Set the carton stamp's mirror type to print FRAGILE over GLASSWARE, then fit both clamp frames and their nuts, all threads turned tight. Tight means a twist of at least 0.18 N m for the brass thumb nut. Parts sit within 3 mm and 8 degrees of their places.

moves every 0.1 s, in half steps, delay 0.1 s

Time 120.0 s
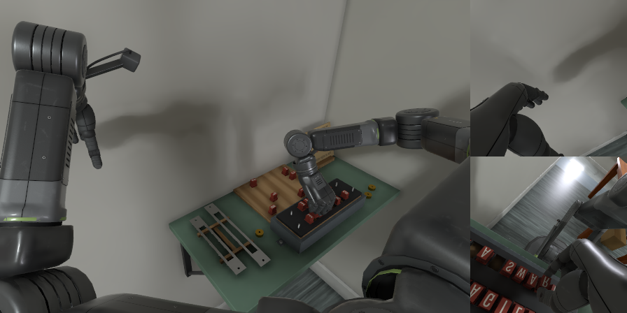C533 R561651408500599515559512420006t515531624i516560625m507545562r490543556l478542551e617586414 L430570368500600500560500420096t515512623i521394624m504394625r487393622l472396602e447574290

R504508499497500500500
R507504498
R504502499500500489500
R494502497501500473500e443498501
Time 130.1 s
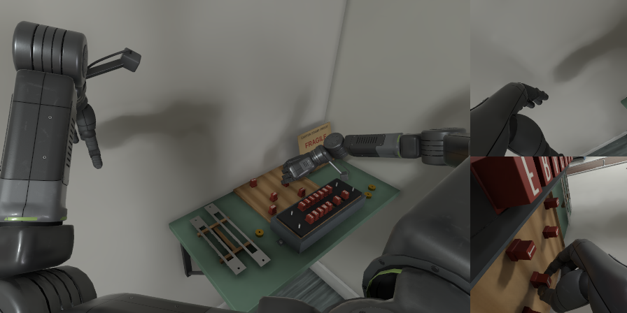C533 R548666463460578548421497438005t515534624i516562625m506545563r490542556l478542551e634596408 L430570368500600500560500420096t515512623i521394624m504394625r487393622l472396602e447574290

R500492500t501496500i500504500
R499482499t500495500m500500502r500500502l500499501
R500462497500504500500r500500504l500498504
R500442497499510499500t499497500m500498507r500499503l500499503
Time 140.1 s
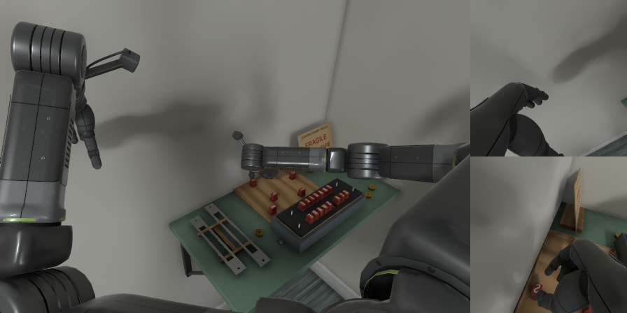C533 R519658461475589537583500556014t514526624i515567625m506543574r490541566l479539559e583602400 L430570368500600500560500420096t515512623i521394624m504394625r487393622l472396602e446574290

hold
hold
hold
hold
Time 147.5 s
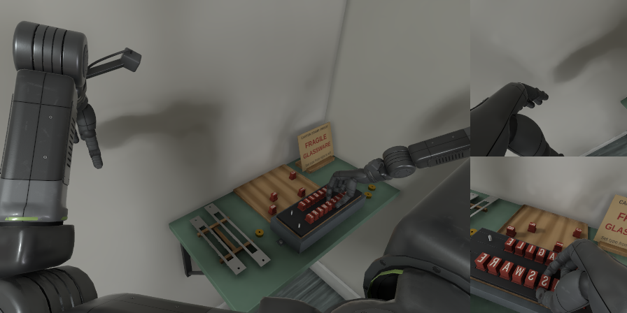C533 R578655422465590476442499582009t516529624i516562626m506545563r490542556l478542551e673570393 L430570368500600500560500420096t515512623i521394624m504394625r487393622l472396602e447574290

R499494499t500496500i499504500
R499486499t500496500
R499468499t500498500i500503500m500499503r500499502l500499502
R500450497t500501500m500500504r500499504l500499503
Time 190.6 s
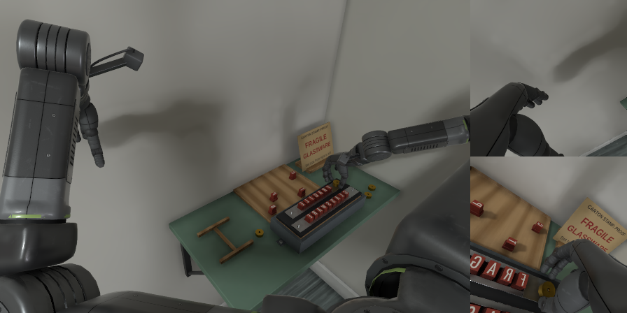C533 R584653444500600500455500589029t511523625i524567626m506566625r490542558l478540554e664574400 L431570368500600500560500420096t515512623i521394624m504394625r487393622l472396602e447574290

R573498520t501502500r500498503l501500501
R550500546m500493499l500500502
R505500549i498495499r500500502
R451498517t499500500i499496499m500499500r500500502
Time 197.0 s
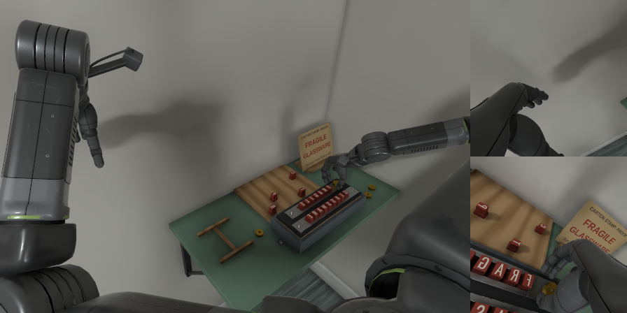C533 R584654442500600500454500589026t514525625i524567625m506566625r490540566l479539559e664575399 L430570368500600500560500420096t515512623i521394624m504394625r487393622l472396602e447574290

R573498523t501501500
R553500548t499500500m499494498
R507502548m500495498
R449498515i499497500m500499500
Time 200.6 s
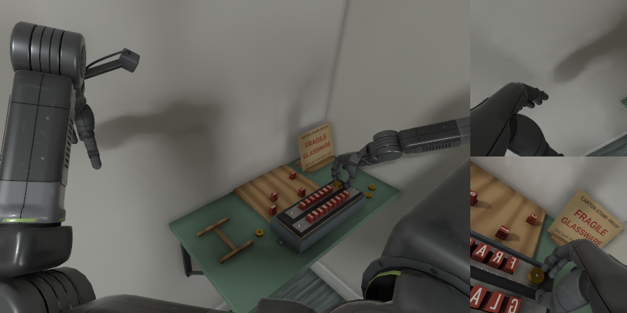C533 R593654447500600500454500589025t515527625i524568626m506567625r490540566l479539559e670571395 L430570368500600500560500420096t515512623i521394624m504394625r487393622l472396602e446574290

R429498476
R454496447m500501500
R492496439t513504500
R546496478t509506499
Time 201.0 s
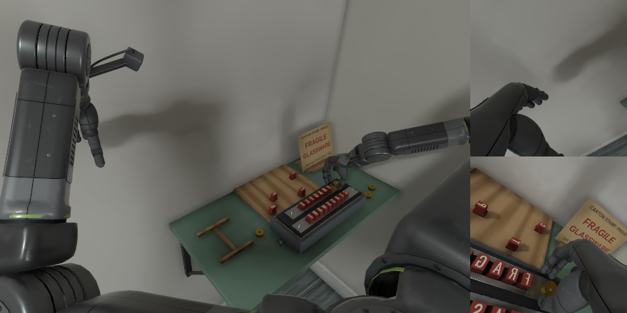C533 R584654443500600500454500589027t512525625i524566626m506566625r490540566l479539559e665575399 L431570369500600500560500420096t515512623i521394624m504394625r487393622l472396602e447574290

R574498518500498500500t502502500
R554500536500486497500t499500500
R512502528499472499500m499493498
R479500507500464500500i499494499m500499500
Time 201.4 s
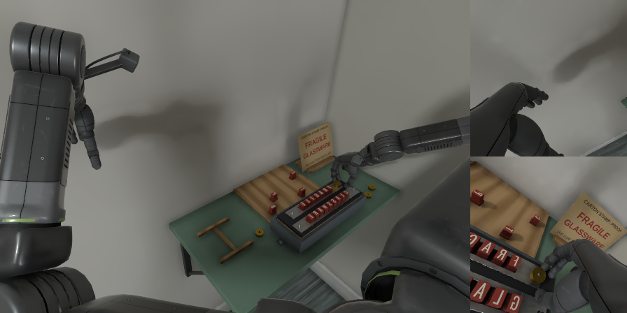C533 R592654445500600500448500585026t516528624i524570626m506567625r490540566l479539559e670570395 L430570368500600500560500420096t515512623i521394624m504394625r487393622l472396602e446574290

R472496492500466500500
R479494488500478500500i500499500
hold
R497496497501498501500i500501500
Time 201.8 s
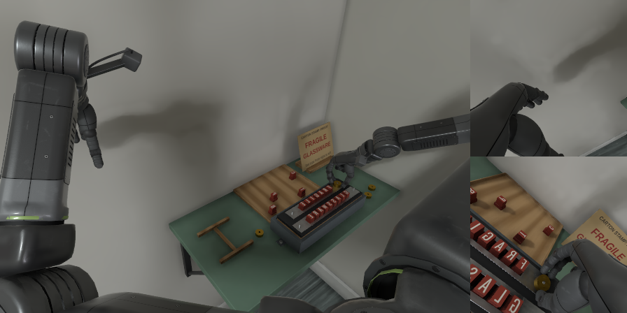C533 R588654445500600500432500573025t515526624i524566625m506566625r490540566l479539559e669571396 L430570368500600500560500420096t515512623i521394624m504394625r487393622l472396602e447574290

hold
R501498499
Ri500497500m500497500
R500498497i500495500m500495500
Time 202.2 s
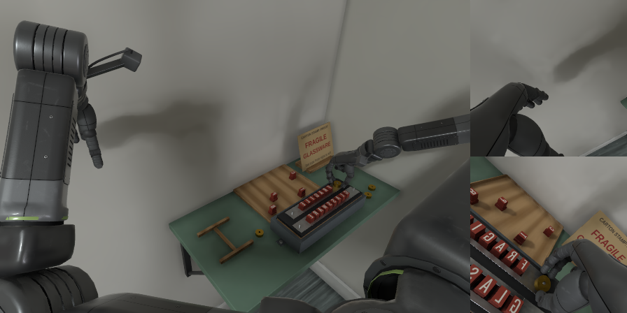C533 R588654445500600500432500573026t515526625i524567625m506566625r490540566l479539559e669571396 L430570368500600500560500420096t515512623i521394624m504394625r487393622l472396602e447574290

R501500496i500495500m500495500
R501500496500502500500i500494500m500494500
R501500496499506499500i500496500m500499500
R500498497499512499500t501512497i499495498m500495497r500500499l500500499
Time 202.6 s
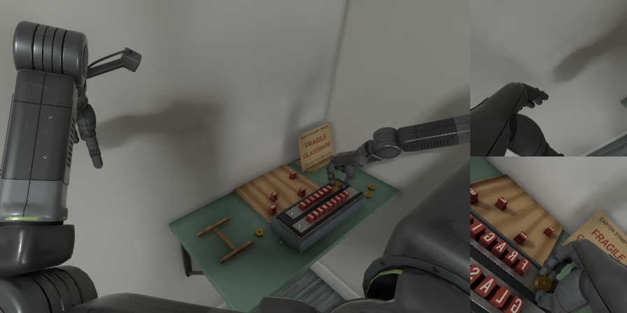C533 R588654445500600500433499574021t515526624i524562626m506562626r490540566l479539559e669571396 L430570368500600500560500420096t515512623i521394624m504394625r487393622l472396602e447574290

R501500496500520500500t502523493i498490496m499490495r500500497l500500497
R501500496500534500500t503530489i497486494m499485493
R503498497500544500500t503521493i498490496m499489495r500500497
R501498499501548499500m499488495r500500497l501501498
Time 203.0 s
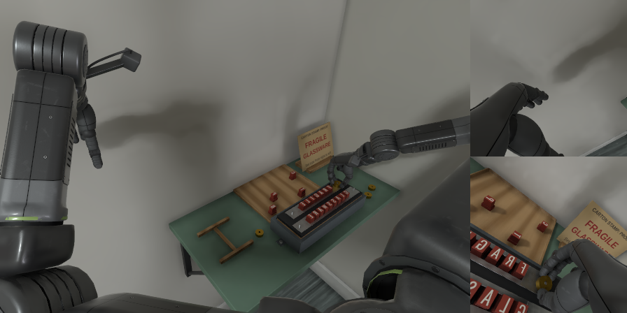C533 R588654444500600500448500585016t513530624i524560625m506562625r490540563l479539557e668572397 L430570368500600500560500420096t515512623i521394624m504394625r487393622l472396602e447574290

R503498500501548499500t506523492i498490496m499486493l501501498
R504496499500548500500t507525491i498489496m499484493r500500497l501501498
R504496499500550500500t508527490i497488495m500484492r500500497l500500498e476514516
R503496500500550500500t508526490l500500498
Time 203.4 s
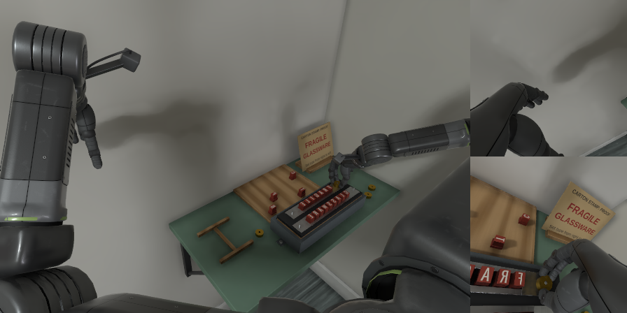C533 R588654444499600500480500598015t511531623i524560625m506562625r490540560l479540554e665576399 L430570368500600500560500420096t515512623i521394624m504394625r487393622l472396602e447574290

R501496499501550499500r500501497l500500498
R503496497500550500500
R503496497499548499500t511526490l500501498
R504498499499550499500
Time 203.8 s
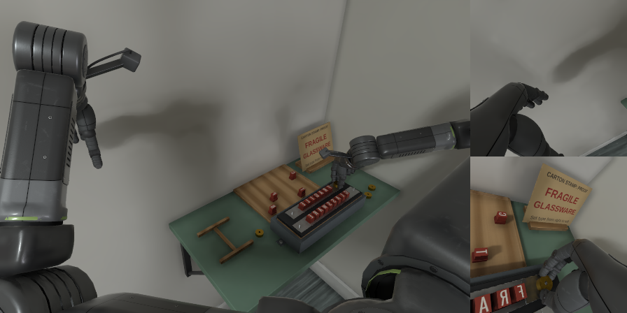C533 R588654445499600500515500599015t509531623i524559625m507563625r490541557l479540552e659580402 L430570368500600500560500420096t515512623i521394624m504394625r487393622l472396602e447574290

R503498497501546499500t513526490m498483492r499501499
R504496496500530500500
R506498497499512499500
R506498497t514526490r500502499
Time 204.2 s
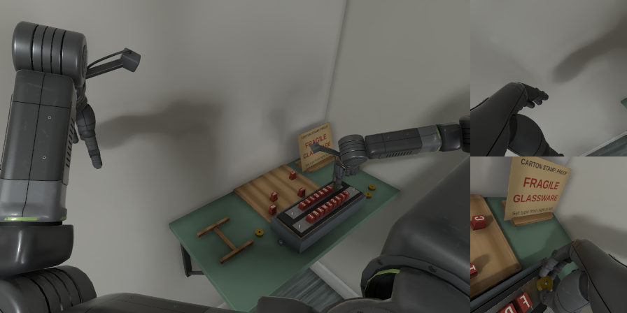C533 R588654445499600500539500592015t510531623i524559625m507563626r490542556l478541551e653584404 L430570368500600500560500420096t515512623i521394624m504394625r487393622l472396602e446574290

hold
R501498499500500500500
Rt515526490i497487495m499482491
hold
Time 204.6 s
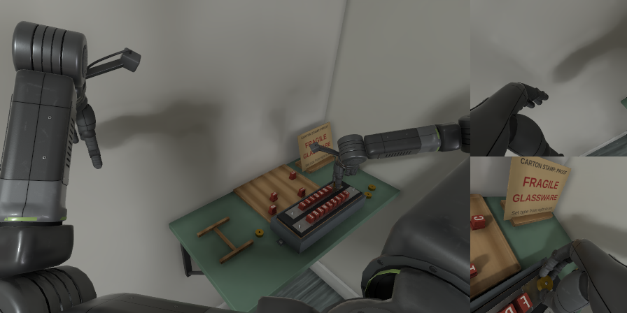C533 R588654445500600500539500592015t510531623i524559624m506563625r490543556l478541551e653584405 L430570368500600500560500420096t515512623i521394624m504394625r487393622l472396602e446574290

hold
R501498499500500500500
Rt515527489
hold
hold
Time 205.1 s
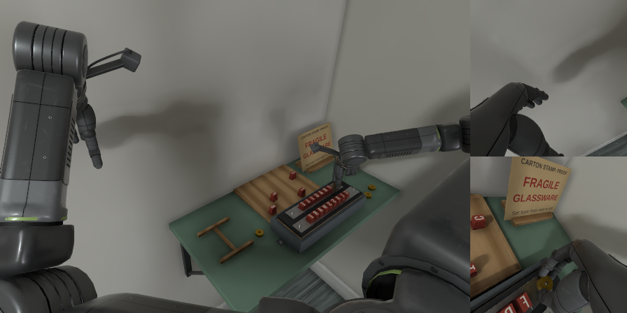C533 R588654445500600500539500592016t512530624i524559625m507563625r490543556l478541551e653584404 L430570368500600500560500420096t515512623i521394624m504394625r487393622l472396602e447574290

Rt513526491i497488496
R503498497t507513496i498494498m499491496
R504498499500504500500t500500499i500500499m500500501
R506498497t500499500i500501500m500501500
R504496496t501499500i500502500m500502500
R501492496t501499500i500502500m500502499
R500484497t500498500i500502500m500504500
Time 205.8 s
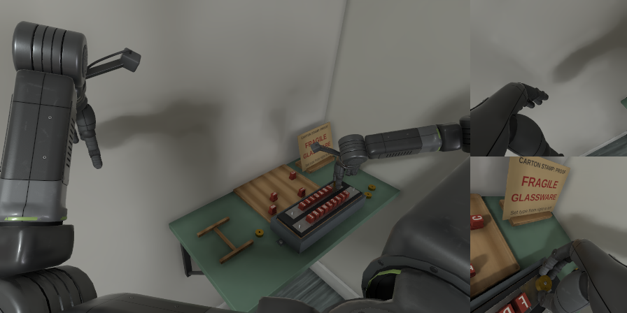C533 R588654445500600500540500592021t512528624i525562625m507564626r490543556l478541551e653584404 L430570368500600500560500420096t515512623i521394624m504394625r487393622l472396602e447574290

R504468499t501493500i500509500m500507500r500499502l501498502
R511456500500496500500t502494501i499509500r500498506l500498505
R531466502500486500500i499507500m499504500r500498504l500499504
R554486502500474500500r500497504l500499503
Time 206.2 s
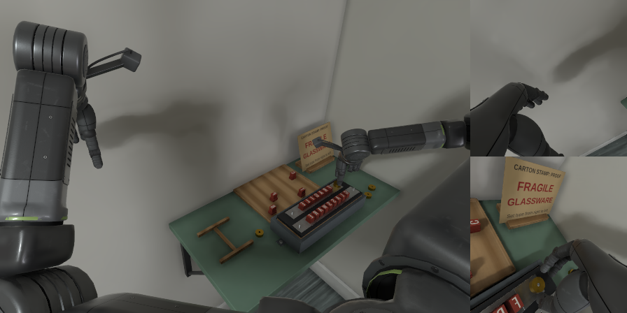C533 R589648445500600500539500592032t513523624i525569625m507571626r490542558l479540553e655582404 L430570368500600500560500420096t515512623i521394624m504394625r487393622l472396602e447574290

R581514505500464500500t501500500r500499505l500500502
R598538508500458500500
R601560508500456500500l501500502
R589566505500458500500r500500502l501500502
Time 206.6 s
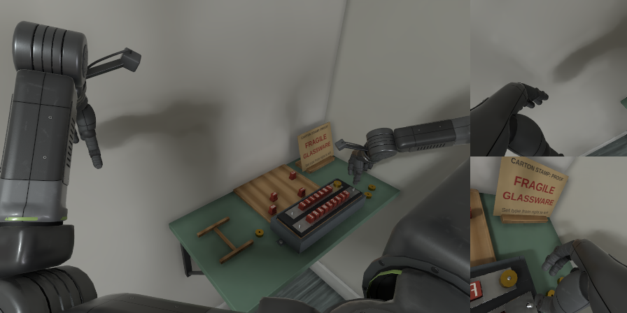C533 R605651446500600500516500599036t514521624i524572625m506572626r490540564l478539556e670572395 L430570368500600500560500420096t515512623i521394624m504394625r487393622l472396602e447574290

R565554504500470500500r500500501
R541536501500482500500l500500502
R517516500500490500500
hold
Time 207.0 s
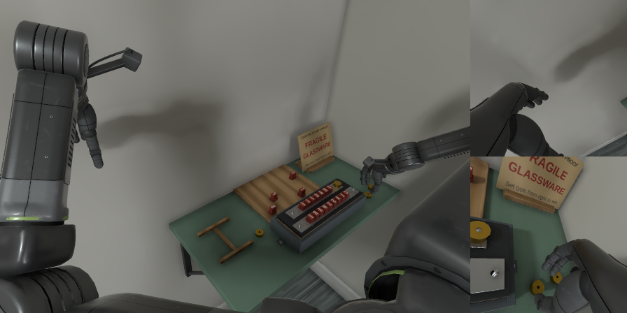C533 R619662447500600500493500600035t515522624i524572625m506572626r490540566l479539558e675567390 L430570368500600500560500420096t515512623i521394624m504394625r487393622l472396602e447574290

hold
hold
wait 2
R497498500
hold
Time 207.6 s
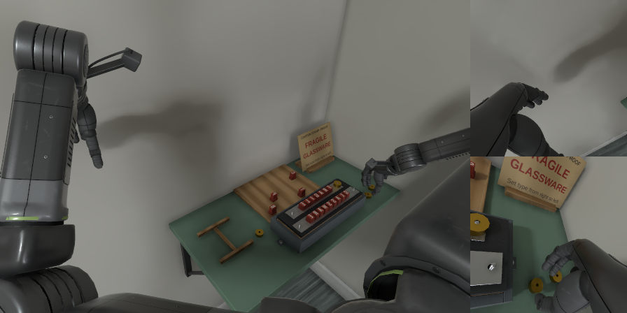C533 R620663447500600500492500600035t515522624i524572625m506572626r490540566l479539559e676566390 L430570368500600500560500420096t515512623i521394624m504394625r487393622l472396602e447574290

R499496499
hold
hold
R500512497501502501500
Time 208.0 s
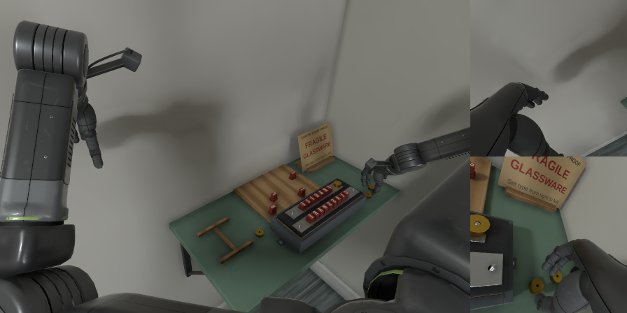C533 R620663447500600500492500600035t515522624i524572625m506572626r490540566l479539559e675566390 L430570368500600500560500420096t515512623i521394624m504394625r487393622l472396602e447574290

R500528497
R500534497
R499526499
R499514499
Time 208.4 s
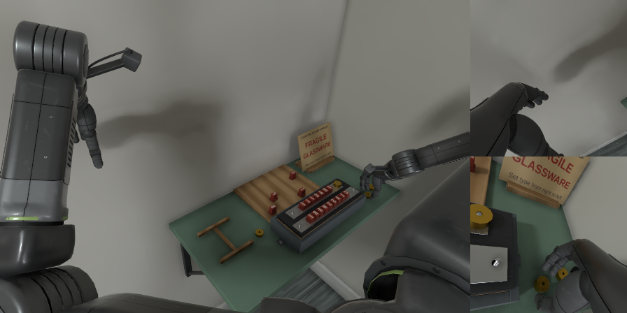C533 R620669447500600500492500600035t515522624i524572625m506572626r490540566l479539559e674569391 L430570368500600500560500420096t515512623i521394624m504394625r487393622l472396602e447574290

R500504497
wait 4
R501498499
hold
hold
Rm500500499
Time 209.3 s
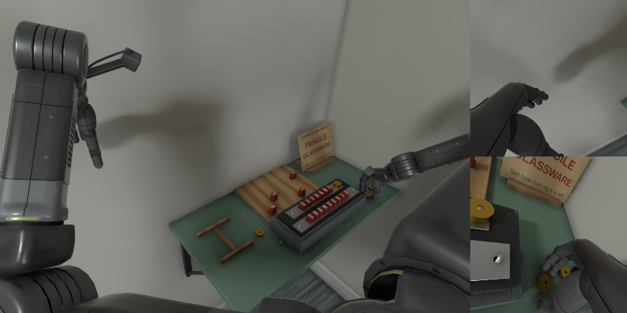C533 R620670447500600500493500600035t515522624i524572625m506572625r490540566l479539559e674570392 L430570368500600500560500420096t515512623i521394624m504394625r487393622l472396602e447574290

hold
Rt500503500i500498500m500497500
Rt500505500i500496500m500496500
hold
Rt500504500i500496500m500495500
Rt500504500i500496500
Rt500504500i500496500m500496500
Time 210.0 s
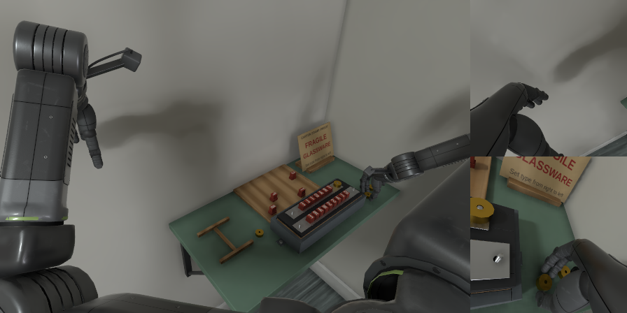C533 R620670447500600500493500600027t515526624i524568625m506568625r490540566l479539559e674570392 L430570368500600500560500420096t515512623i521394624m504394625r487393622l472396602e447574290

Rt500504500i500496500m500496500
Rt500504500i500496500m500496500
Rt500499500i499500500m500495500
Rt501506498i499498499m500498499
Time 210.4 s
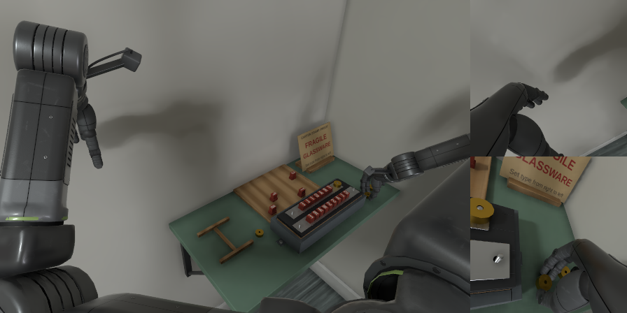C533 R620670447500600500493500600020t515528625i524563625m506563625r490540566l479539559e674570392 L430570368500600500560500420096t515512623i521394624m504394625r487393622l472396602e447574290

Rt501513496i499496498m500496497r500500497l500500498
Rt501514496m500497498l501500497
Ri499495499r500500497
R499496499t501511498i499494499r500500497l501501497
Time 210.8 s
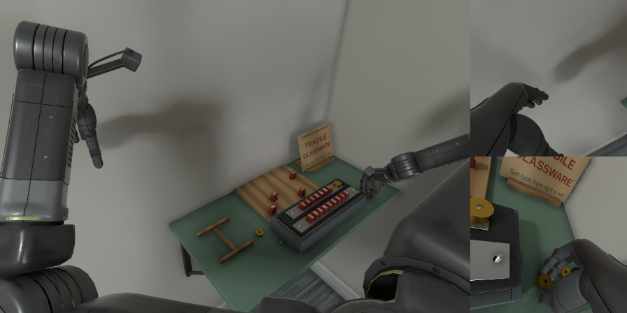C533 R620670447500600500493500600018t515530624i524564625m506563625r490540563l479539557e674570392 L430570368500600500560500420096t515512623i521394624m504394625r487393622l472396602e447574290

R499486499r500500497
R497470497500498500500m500495498l500500498
R490444493500492500500t501510497r500500497l500500498
R476420485500482500500
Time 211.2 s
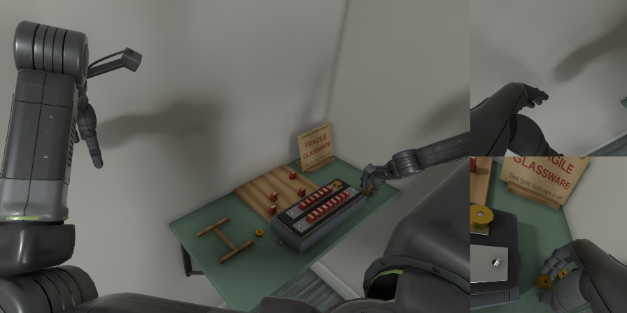C533 R620666447500600500491500600018t515530624i524564625m506563625r490540561l479540555e674569391 L430570368500600500560500420096t515512623i521394624m504394625r487393622l472396602e447574290

R449410473500464500500t501511497r500501497l500501498
R427414463500448500500t501512496i499493498m500494498l500501498
R424434463500446500500t501514496i499492498
R434458467500452500500t501515495i499491497m499493497r500501499l500501499
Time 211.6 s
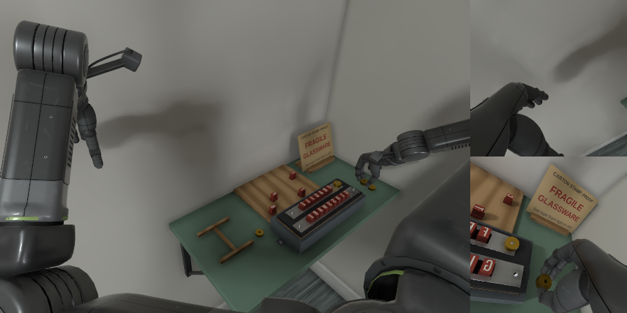C533 R608649441500600500464500593018t515531624i524564625m507563625r490541557l478541552e678561387 L430570368500600500560500420096t515512623i521394624m504394625r487393622l472396602e447574290

R457482478500468500500l500501499
R477496489499484501500t502516495i499490497m499493497
R493502496499494501500r499501499
R500500497
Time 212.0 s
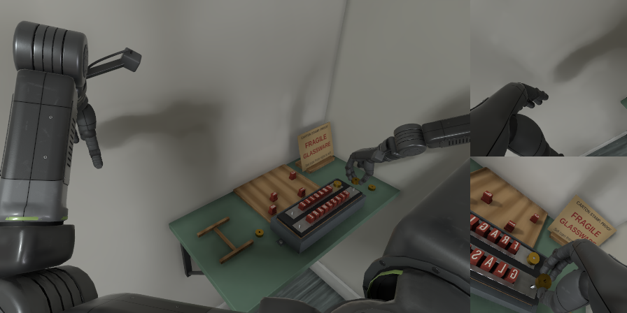C533 R600646438500600500446500584017t514531624i524564625m506561624r490541557l478542551e678561388 L430570368500600500560500420096t515512623i521394624m504394625r487393622l472396602e447574290

hold
hold
R500512497500500503500
R503526497497500506500
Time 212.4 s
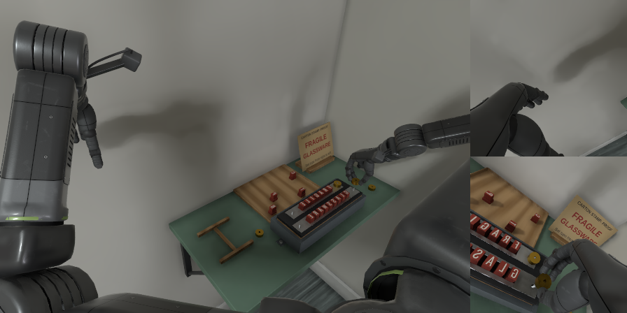C533 R600646438499600500446500584016t514531624i525563625m506561624r490542556l478542551e678561388 L430570368500600500560500420096t515512623i521394624m504394625r487393622l472396602e447574290

R503526497
R501516499500500503500
R499510499
R500508500
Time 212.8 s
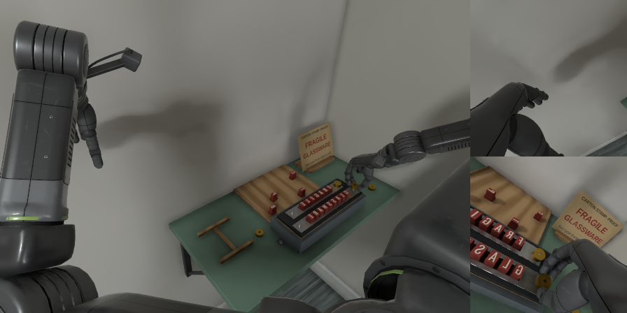C533 R601651437496600499445499584016t514531624i525563625m506561624r490542556l478542551e677563388 L430570368500600500560500420096t515512623i521394624m504394625r487393622l472396602e447574290

R499508499
R500510497
hold
hold
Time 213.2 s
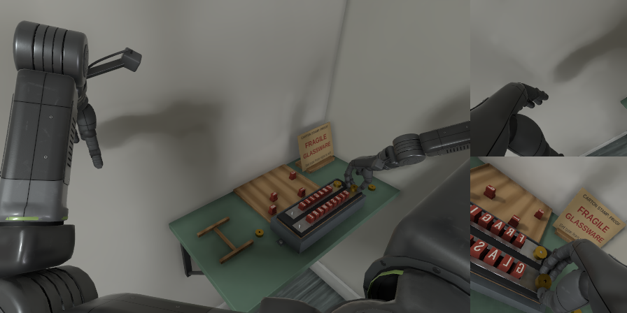C533 R601653438497600499446499584016t514531624i525563625m505561624r490542556l478542551e677564389 L430570368500600500560500420096t515512623i521394624m504394625r487393622l472396602e447574290

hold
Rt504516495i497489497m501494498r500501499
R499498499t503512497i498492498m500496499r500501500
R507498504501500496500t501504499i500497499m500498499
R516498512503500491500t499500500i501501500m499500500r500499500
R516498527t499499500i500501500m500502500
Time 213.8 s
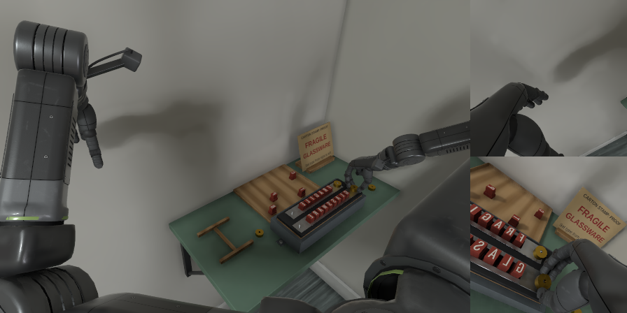C533 R601653438497600499445499584017t515530624i524564625m506561625r490543556l478542551e677564389 L430570368500600500560500420096t515512623i521394624m504394625r487393622l472396602e447574290

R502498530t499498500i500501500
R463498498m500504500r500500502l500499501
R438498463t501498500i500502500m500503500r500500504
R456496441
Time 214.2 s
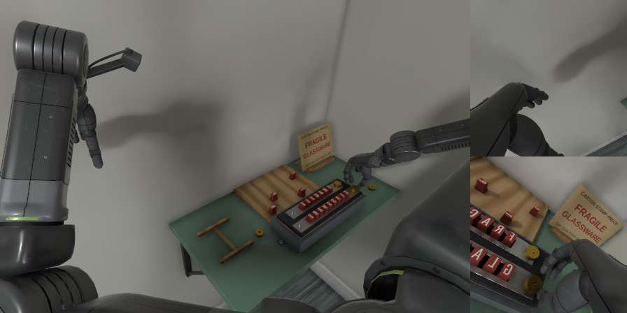C533 R601654442501600500446500584022t511528624i525565626m506564625r490542556l478542551e675566391 L430570368500600500560500420096t515512623i521394624m504394625r487393622l472396602e447574290

R497494445t511505500l500500501
R549498486t504503500r500499503l500500501
R573500528t501501500l501498503
R549502553t499500500r500499503
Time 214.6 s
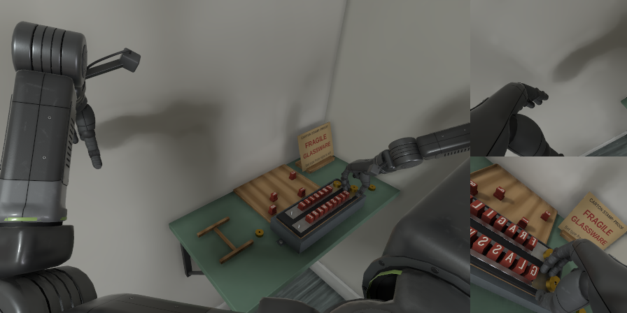C533 R598653434499600500445499583027t516527624i524567626m507572626r490541560l478541553e676564389 L430570368500600500560500420096t515512623i521394624m504394625r487393622l472396602e447574290

R501502548i498495499m500493498l501499503
R449498509m500499500
R431498467r500500502
R456496444l500500502
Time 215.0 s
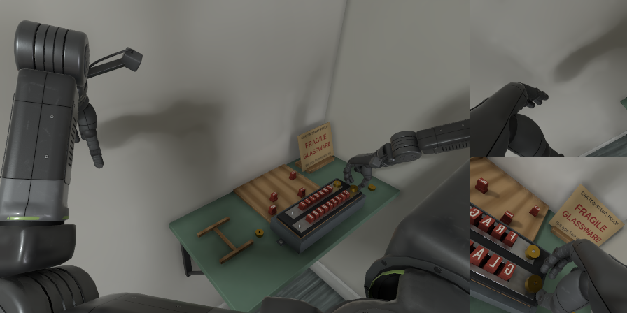C533 R601654442500600500446500584025t512526624i524566625m506565625r490540563l478539556e675566390 L431570368500600500560500420096t515512623i521394624m504394625r487393622l472396602e447574290

R500494448t508506500
R552498486t503503500i500501500
R570500528t501501500r500500501l501500502
R549502553t499500500m500493498
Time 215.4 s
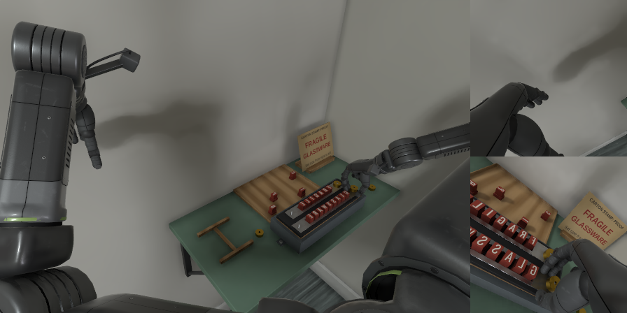C533 R598653434499600500445499583027t516527624i524566625m507572627r490540565l478539558e676564389 L430571368500600500560500420096t515512623i521394624m504394625r487393622l472396602e447574290

R502500549i499495499m500494498
R451498511i499496499m500499500
R431498467i500499500
R458496443
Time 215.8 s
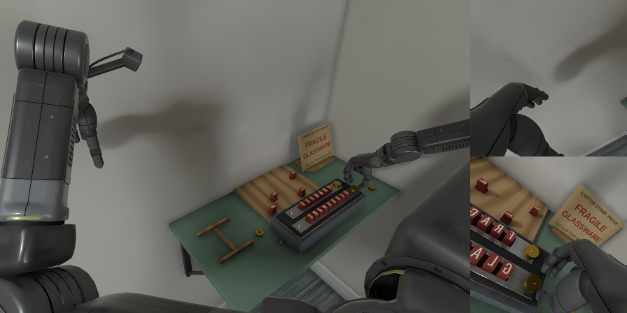C533 R601654442500600500446500584025t512526624i524567625m506566625r490540566l479539559e675566390 L431570368500600500560500420096t515512623i521394624m504394625r487393622l472396602e447574290

R499494446t508506499m500501500
R551498488t503503500
R570500528
R548502551m499493498
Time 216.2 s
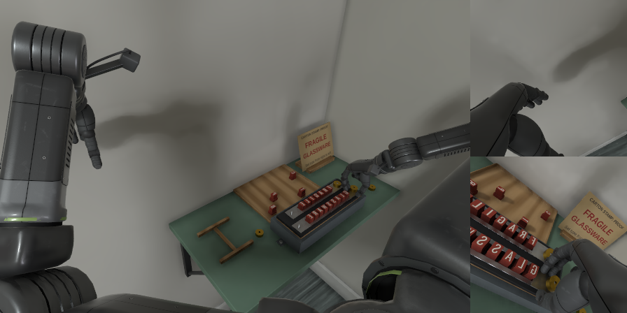C533 R599653434500600500445500584027t515527624i524567625m507573627r490540566l479539559e676565389 L430570368500600500560500420096t515512623i521394624m504394625r487393622l472396602e447574290

R502502549m500493498
R451498511i499495499m500498500
R431498467i500499500
R455496443m500501501
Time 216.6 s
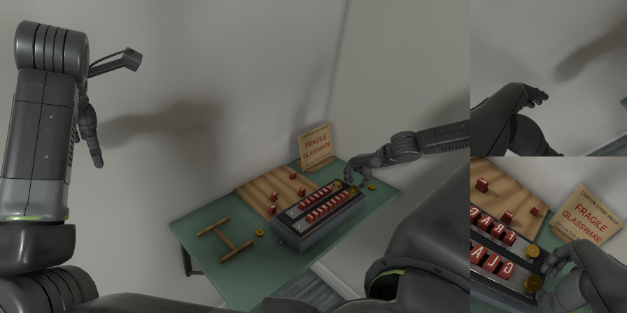C533 R601654442500600500446500584025t513526625i524567625m506566625r490540566l479539559e675566390 L431570368500600500560500420096t515512623i521394624m504394625r487393622l472396602e447574290

R499494446t507506499m500501500
R553498488
R571498530
R546500553t499499500m499493498
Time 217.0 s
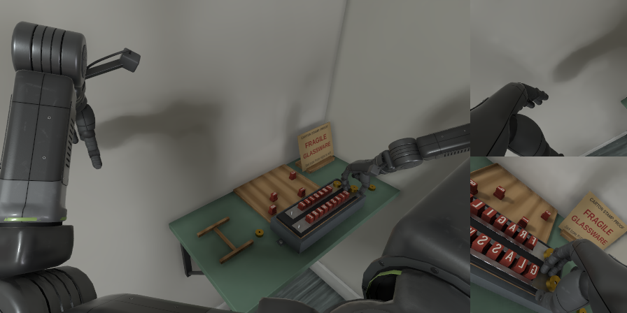C533 R599653434500600500445500583027t516528624i524567625m507573627r490540566l479539559e676565389 L430570368500600500560500420096t515512623i521394624m504394625r487393622l472396602e447574290

R502502549m499492498
R451500511i499495499m500498500
R430498469i499499499e479532522
R455496443m500501500
